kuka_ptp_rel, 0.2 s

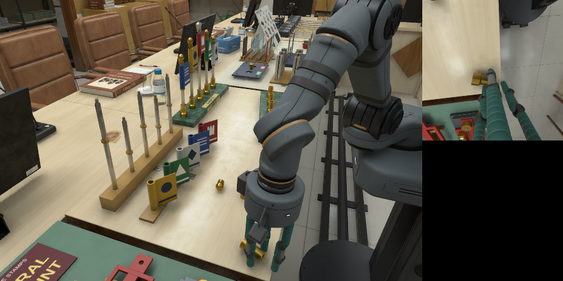R joints -51 -11 30 107 -14 49 102, 331 438 15, 1 0 -100, -79 -62 -1, 42. Torso joints 631. Base. Camera 293 848 535, 30 -80 -52, -93 -36 0

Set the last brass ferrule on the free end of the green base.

PTP_REL {A1 -0.01, A2 0.00, A3 0.00, A4 -0.15, A5 -0.06, A6 0.28, A7 -0.07}
GRIP(25.6)
